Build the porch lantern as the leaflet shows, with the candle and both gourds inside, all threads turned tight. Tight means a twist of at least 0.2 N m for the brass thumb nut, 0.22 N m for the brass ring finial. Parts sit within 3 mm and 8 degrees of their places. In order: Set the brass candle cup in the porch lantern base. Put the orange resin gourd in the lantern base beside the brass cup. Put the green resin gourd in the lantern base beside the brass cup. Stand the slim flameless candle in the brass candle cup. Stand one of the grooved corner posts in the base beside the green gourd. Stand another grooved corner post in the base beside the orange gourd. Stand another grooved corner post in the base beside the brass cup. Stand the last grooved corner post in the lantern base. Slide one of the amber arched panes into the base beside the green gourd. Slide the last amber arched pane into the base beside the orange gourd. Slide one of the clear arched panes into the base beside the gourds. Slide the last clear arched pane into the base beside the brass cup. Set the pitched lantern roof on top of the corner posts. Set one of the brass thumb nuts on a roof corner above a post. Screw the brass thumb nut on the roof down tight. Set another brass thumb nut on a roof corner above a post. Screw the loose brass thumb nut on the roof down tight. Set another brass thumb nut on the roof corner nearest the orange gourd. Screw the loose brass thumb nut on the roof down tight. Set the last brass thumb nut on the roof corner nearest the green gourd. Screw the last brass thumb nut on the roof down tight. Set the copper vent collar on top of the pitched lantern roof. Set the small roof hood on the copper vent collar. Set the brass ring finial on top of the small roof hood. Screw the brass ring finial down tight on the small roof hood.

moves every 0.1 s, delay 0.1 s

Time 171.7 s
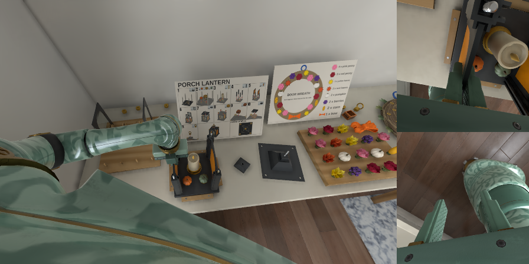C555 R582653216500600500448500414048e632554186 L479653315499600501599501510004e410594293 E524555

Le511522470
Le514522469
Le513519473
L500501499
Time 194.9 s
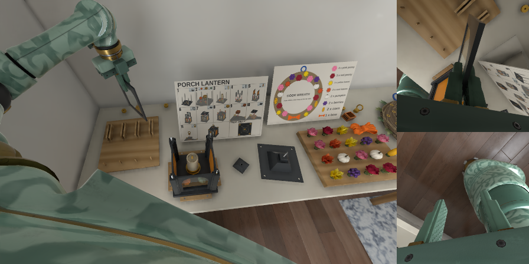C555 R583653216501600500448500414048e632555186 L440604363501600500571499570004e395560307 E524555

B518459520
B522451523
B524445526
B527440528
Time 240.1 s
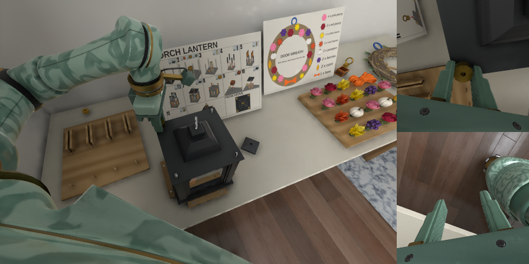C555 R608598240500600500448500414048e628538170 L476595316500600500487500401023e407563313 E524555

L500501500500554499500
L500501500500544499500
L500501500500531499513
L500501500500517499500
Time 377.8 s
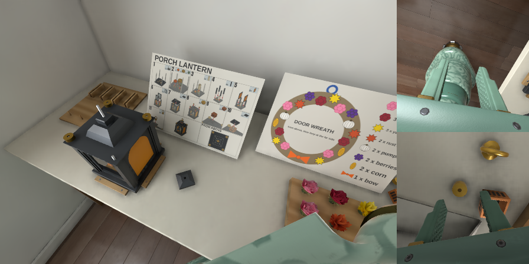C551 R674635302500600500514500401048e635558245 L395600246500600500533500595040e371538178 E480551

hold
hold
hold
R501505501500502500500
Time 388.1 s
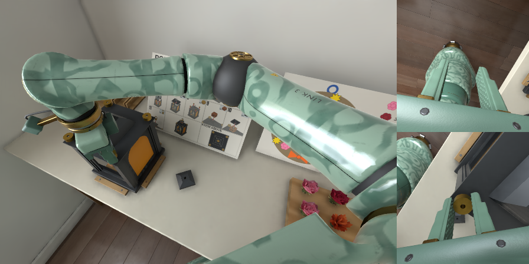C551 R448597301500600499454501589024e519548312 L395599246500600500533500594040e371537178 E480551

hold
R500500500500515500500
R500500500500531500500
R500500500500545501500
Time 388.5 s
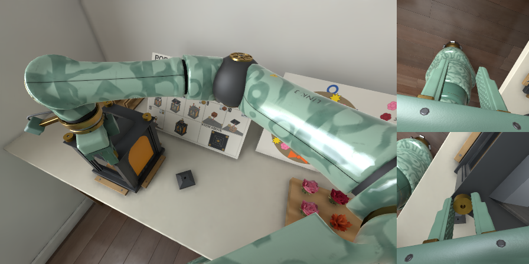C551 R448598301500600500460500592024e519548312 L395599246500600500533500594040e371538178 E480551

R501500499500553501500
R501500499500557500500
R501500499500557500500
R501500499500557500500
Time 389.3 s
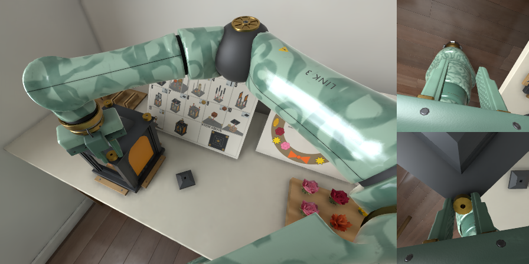C551 R448598301500600500591500541024e520534312 L395600246500600500533500594040e371538178 E480551

R500500498499557500500
R500500498499557500500
R500500498500557500500e494479492
R500500498500558500500
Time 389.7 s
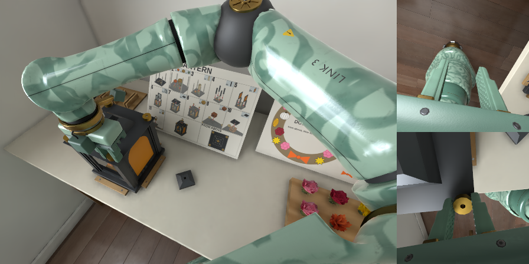C551 R448598301500600500592500461024e518526310 L395600246500600500533500594040e371538178 E480551

R500500498500558500500
R500500499499558500504
R500500498499557501500e496489494
R500500498499556501500e499497498
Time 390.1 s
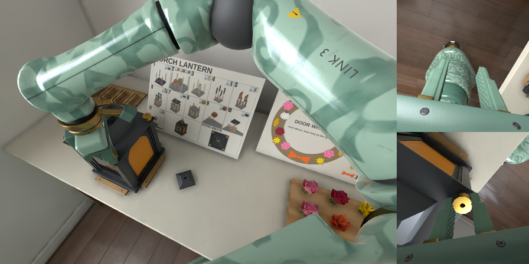C551 R448598301500600500532500405023e516518307 L395599246500600500533500594040e371537178 E480551

R500500498499557500500e499502500
R500500498499557500500e500503501
R500500498499558501500e500500500
R500500498499558501500e501501501
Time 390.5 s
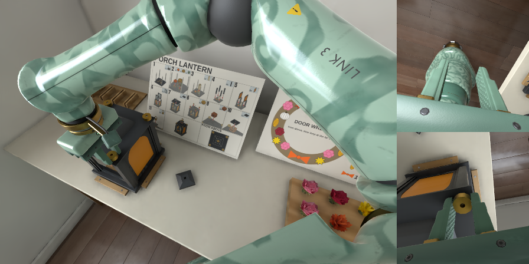C551 R448598301501600500453501412023e515517306 L395600246500600500533500594040e371538178 E480551

R500500498499557501500e501501500
R499500497499557501500e501502501
R499500497499557501500e501502501
R499500497499557501500e500498499
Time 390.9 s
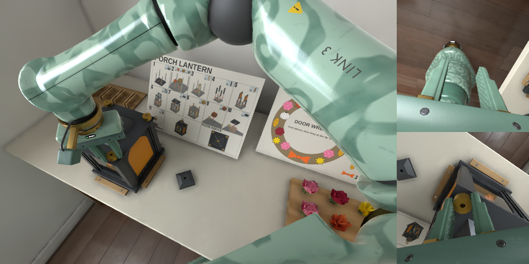C551 R448598301500600500406501466023e515517306 L395599246500600500533500594040e371538178 E480551

R499500497499557501500
R499500498499558501500
R498500498500555501500
R498500498500545501500
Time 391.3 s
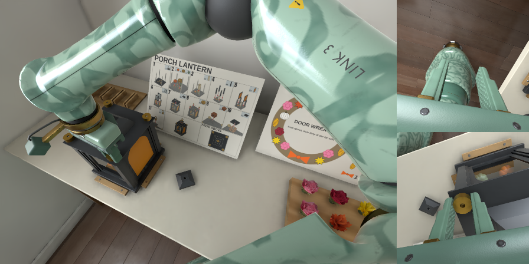C551 R448598301501600500417501556023e514513304 L395600246500600500533500594040e371538178 E480551

R498500498500532501513e491484484
R498500498500516501500
hold
hold
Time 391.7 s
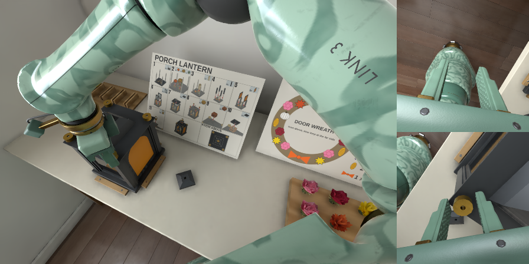C551 R448599301500600500453500588036e511508298 L395600246500600500533500594040e372538178 E480551

R501499501500498500500
R500499500500486500500e505507508
R500499499500471500500
R501500499500458500500
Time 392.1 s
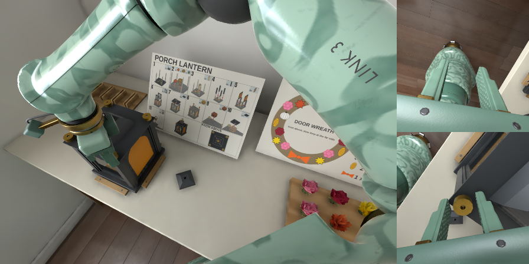C551 R448598301500600500451500587036e512509299 L395599246500600500533500594040e371538178 E480551

R501500500501450500500
R500500500501446500500
R500500500500446500500
R500500500500446500500
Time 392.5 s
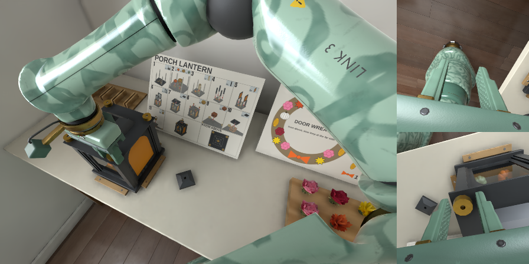C551 R448598301500600500405500531036e515515305 L395599246500600500533500594040e371538178 E480551

R501500500501445500500
R501500499501445499500
R501500499500446499500
R500500500500447500500
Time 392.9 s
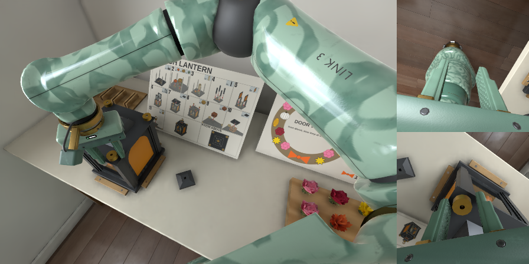C551 R448598301500600500407500463036e517524309 L395599246500600500533500594040e371537178 E480551

R500500500500446500500
R501500500501445500500
R501500500501445500500
R500500499500446500500
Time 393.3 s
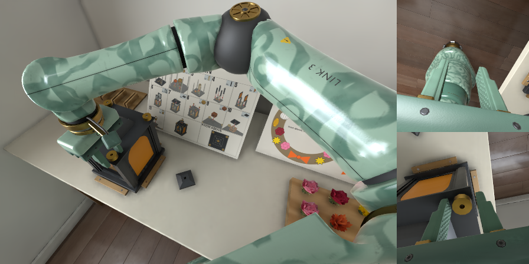C551 R448598301500600500460500408036e519532312 L395599246500600500533500594040e371537178 E480551

R500500500500446499500
R500500500501446499500
R500500499501446500500
R501500499500445500500
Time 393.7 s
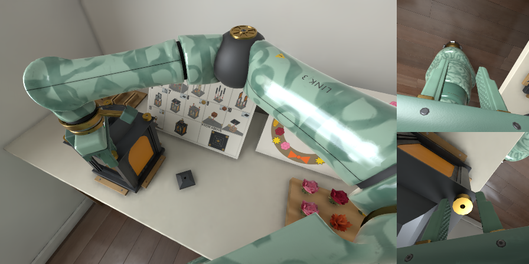C551 R448598301500600499537499407036e519539312 L395599246500600500533500594040e371538178 E480551

R501500500500445500500
R501500500501446500500
R500500500501446500500
R500500500501446500500
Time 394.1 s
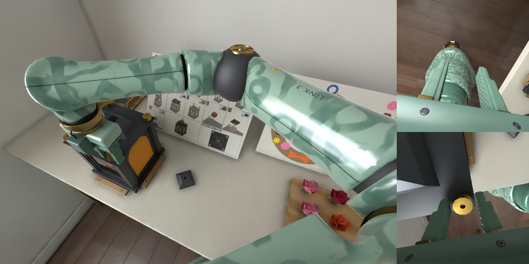C551 R448598301500600500596500471036e520546312 L395599246500600500533500594040e371537178 E480551

R500500499500446500500e499511498
R501500499500445500500
R500499500500445500500
R500500500501446500500
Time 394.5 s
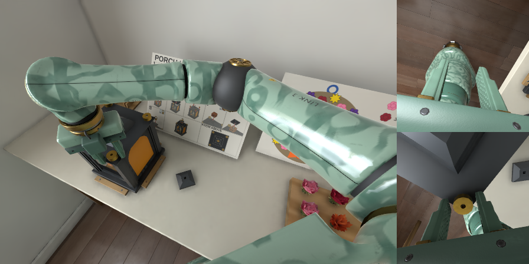C551 R448598301500600500588500548036e519551311 L395599246500600500533500594040e371537178 E480551

R500500500501448500500
R501500499500458500500
R501500499500471500500
R500500500500484500500
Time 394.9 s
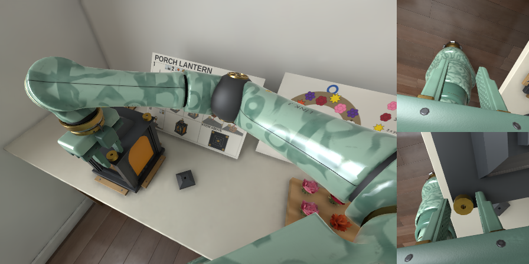C551 R448598301500600500540500592036e519557310 L395599246500600500533500594040e371537178 E480551

hold
hold
R501499499
hold
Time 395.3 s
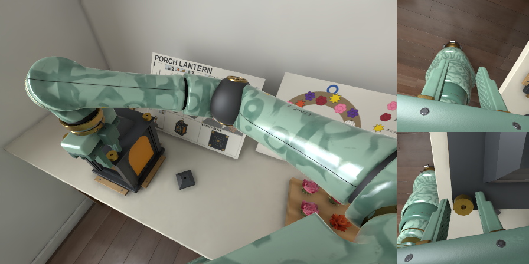C551 R448598301500600500521500598036e519558309 L395599246500600500533500594040e372537178 E480551

R501499500500500500483
hold
R501499499500503500500
R500499499500515500500
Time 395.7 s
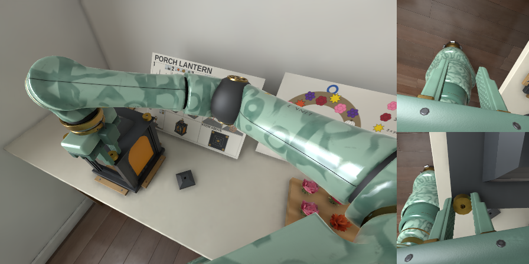C551 R448598301500600500521500598023e519558310 L395599246500600500533500594040e371538178 E480551

R500499499500528500500
R500499499500542500494e501490503
R500499499500550500500
R500499499500554500500
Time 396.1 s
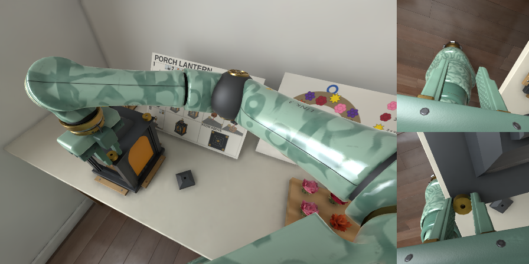C551 R448598301500600500547500588023e519555310 L395599246500600500533500594040e371538178 E480551

R500499499500555500500
R500499499500555500500
R500499499500555501500
R500499499500555501500
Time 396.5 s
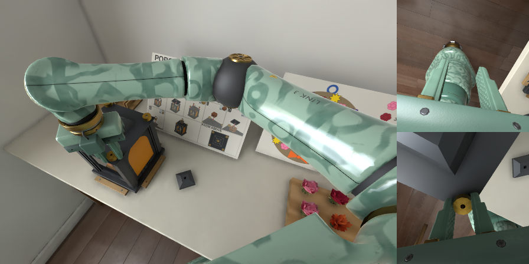C551 R448598301500600500598500520023e519548312 L395599246500600500533500594040e371538178 E480551

R501499499500554500500
R501499499499555500500
R500499499499554501500
R500498499500555501500
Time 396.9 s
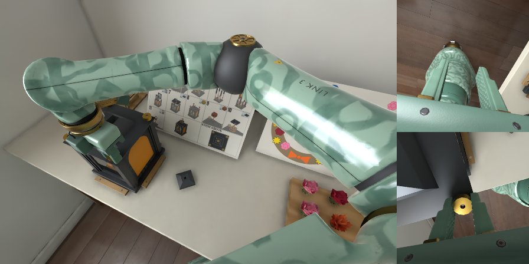C551 R448598301500600500583500444023e520540312 L395599246500600500533500594040e372537178 E480551

R501498499500554500500
R501498498500555500500
R501498498500555500500
R501498498500555500500
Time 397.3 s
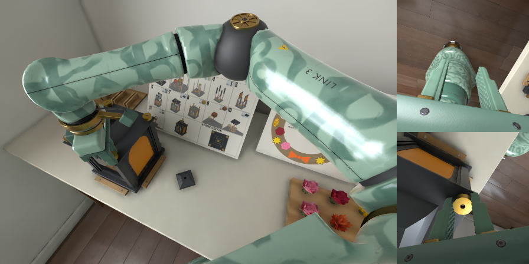C551 R448598301500600500519500402023e519533312 L395599246500600500533500594040e372537178 E480551

R500498498500554501500
R500498498500554501500
R500498498499555501500
R500498498499555500500
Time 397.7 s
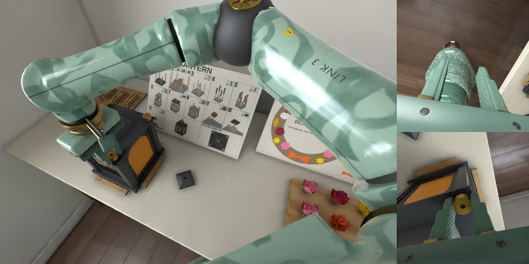C551 R448599301500600500452500412023e518526310 L395599246500600500533500594040e371537178 E480551

R500498498499554500500
R500498498500554501500
R500498498500555501500e498487494
R500498497499555501500
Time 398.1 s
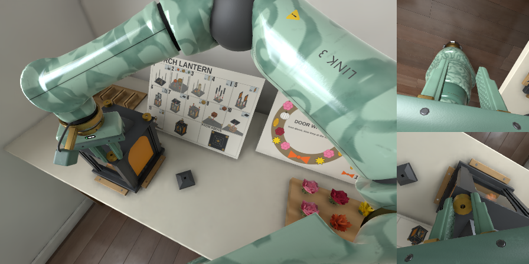C551 R448599301500600500404500473023e516518307 L395599246500600500533500594040e371537178 E480551

R500498497499554501500e495489493
R500498497499555501500
R499498497500552501500
R499498497500542500500e493484486
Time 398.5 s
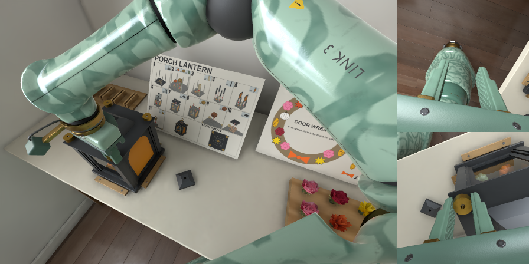C551 R448599301500600500413500550023e514514304 L395600246500600500533500594040e371538178 E480551

R499498497500530500513e490481481
R499498497500515500500
R500498499500505500500
hold
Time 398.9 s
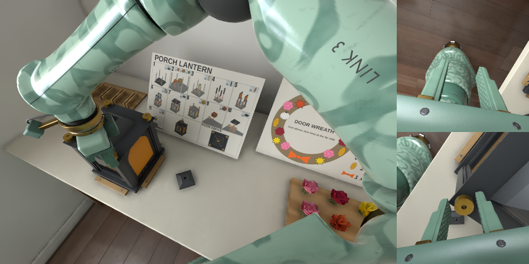C551 R448598300500600500453500588036e511507298 L395599246500600500533500594040e372538178 E480551

R501500501500497500500
R500500499500485500500e505507508
R500499499500470500500
R501500500501456500500
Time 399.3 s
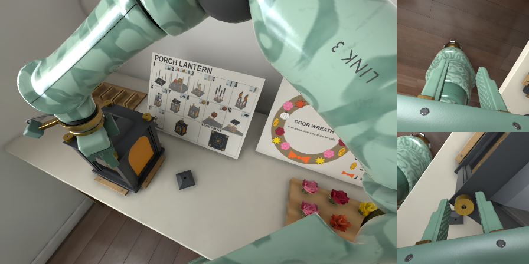C551 R448599300500600500447500585036e512508299 L395600246500600500533500594040e372538178 E480551

R501500501501448500500
R500500500500444500500
R500500500500444500500
R500500500500443500500
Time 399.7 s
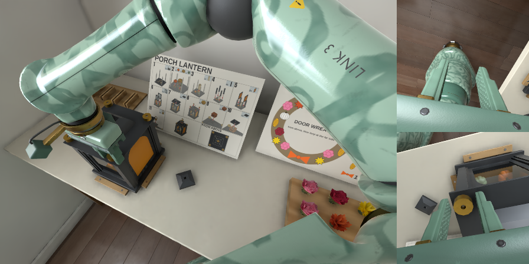C551 R448599301500600500408500540036e515516305 L395600246500600500533500594040e371538178 E480551

R501500500501443500500
R501500499501444500500
R501500499501444499500
R500500500500443499500
